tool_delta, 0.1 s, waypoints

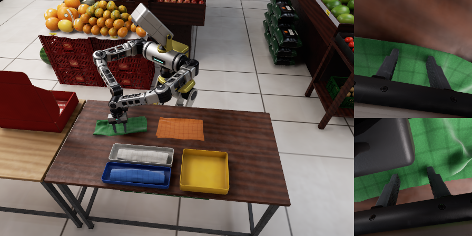R -367 1138 1079, 3 97 -26, -99 1 -10, 50. L -356 1139 983, 2 99 -17, -99 0 -11, 51. Base. Camera 1159, 0 72 69, 100 0 0

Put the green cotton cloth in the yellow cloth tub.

R498499502500501499500 L500499502500501500500 B500500500
